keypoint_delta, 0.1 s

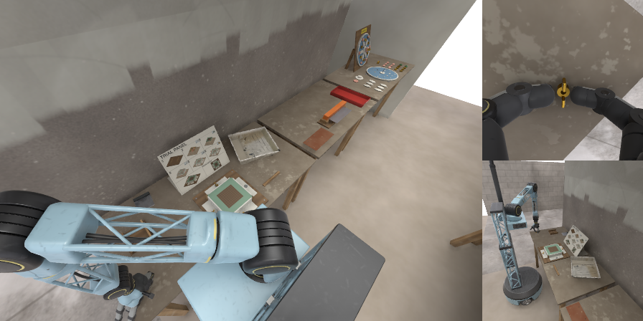R -456 1071 81, -2 100 -4, -33 -5 -94, 17, tips 0 -21 158, 30 125 157, 0 19 160, -30 124 157. Base. Head -43 50. Camera 1081, 0 77 64, 100 0 0

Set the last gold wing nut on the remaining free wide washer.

R500500500497499493502500507t500505500i500500500m500495500r500500501 B500500500
